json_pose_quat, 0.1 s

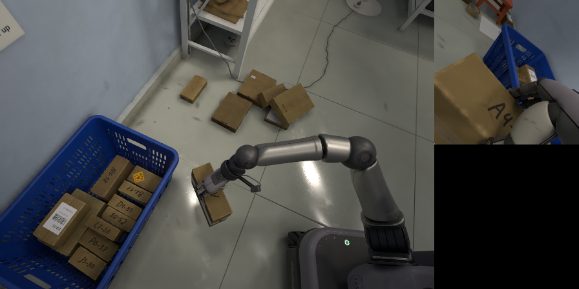R 591 -250 360, 1 3 -100, 86 50 2, 68, tips 12 2 104, 17 85 105, 3 81 106, -11 81 102. Base. Camera 630 -51 1104, -5 -45 -89, -99 -9 10
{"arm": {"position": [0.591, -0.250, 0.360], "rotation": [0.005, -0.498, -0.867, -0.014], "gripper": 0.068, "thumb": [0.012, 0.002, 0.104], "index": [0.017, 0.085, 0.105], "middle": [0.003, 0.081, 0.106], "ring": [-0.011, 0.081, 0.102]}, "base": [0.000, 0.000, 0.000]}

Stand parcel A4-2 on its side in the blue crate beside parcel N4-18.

{"arm": {"position": [0.607, -0.270, 0.422], "rotation": [-0.007, -0.575, -0.818, -0.034], "gripper": 0.053, "thumb": [0.013, 0.037, 0.099], "index": [0.017, 0.071, 0.108], "middle": [0.004, 0.069, 0.105], "ring": [-0.010, 0.077, 0.102]}}
